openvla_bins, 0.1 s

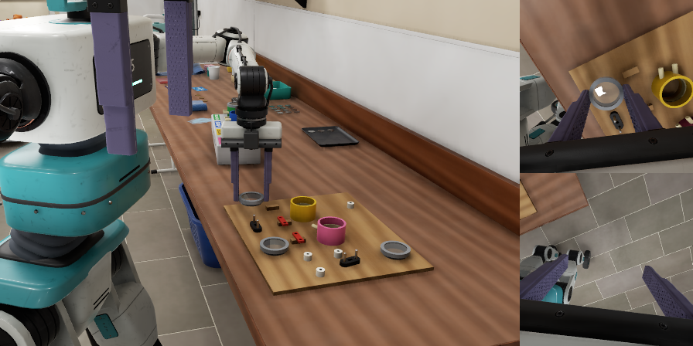R -103 -52 530, -1 94 35, -23 34 -91, 128. L -19 49 1223, -1 94 35, 100 1 0, 56. Base. Camera 531, 1 -94 -35

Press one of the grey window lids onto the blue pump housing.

128 128 128 128 128 128 255 126 114 138 128 128 128 92 128 128 128
